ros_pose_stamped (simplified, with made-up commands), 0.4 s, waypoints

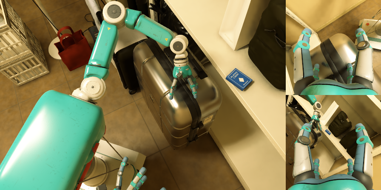R 402 19 974, 32 95 -7, 95 -32 -5, 126, tips 0 -73 123, 72 0 123, 0 72 123, -72 0 123. L 424 431 771, 30 -58 -76, -61 -73 32, 126, tips 0 73 123, 73 0 123, 0 -73 123, -70 0 124. Camera 512 -45 1724, -24 38 -89, 93 34 -11
right_pose: {position: {x: 0.4018, y: 0.0192, z: 0.9740}, orientation: {x: -0.604, y: -0.412, z: -0.544, w: 0.412}}
right_gripper: {position: 0.1261}
right_thumb: {thumb_x: 0.0000, thumb_y: -0.0725, thumb_z: 0.1232}
right_index: {index_x: 0.0724, index_y: 0.0000, index_z: 0.1233}
right_middle: {middle_x: 0.0000, middle_y: 0.0724, middle_z: 0.1233}
right_ring: {ring_x: -0.0724, ring_y: 0.0000, ring_z: 0.1233}
left_pose: {position: {x: 0.4241, y: 0.4308, z: 0.7705}, orientation: {x: 0.897, y: -0.271, z: 0.242, w: 0.252}}
left_gripper: {position: 0.1261}
left_thumb: {thumb_x: 0.0000, thumb_y: 0.0726, thumb_z: 0.1232}
left_index: {index_x: 0.0728, index_y: 0.0000, index_z: 0.1231}
left_middle: {middle_x: 0.0000, middle_y: -0.0728, middle_z: 0.1231}
left_ring: {ring_x: -0.0703, ring_y: 0.0000, ring_z: 0.1242}

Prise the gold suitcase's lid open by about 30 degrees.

right_pose: {position: {x: 0.4028, y: 0.0201, z: 0.9737}, orientation: {x: -0.604, y: -0.413, z: -0.544, w: 0.412}}
left_pose: {position: {x: 0.4338, y: 0.4399, z: 0.7647}, orientation: {x: 0.892, y: -0.275, z: 0.254, w: 0.253}}
left_thumb: {thumb_x: 0.0000, thumb_y: 0.0727, thumb_z: 0.1231}
left_ring: {ring_x: -0.0787, ring_y: 0.0000, ring_z: 0.1204}
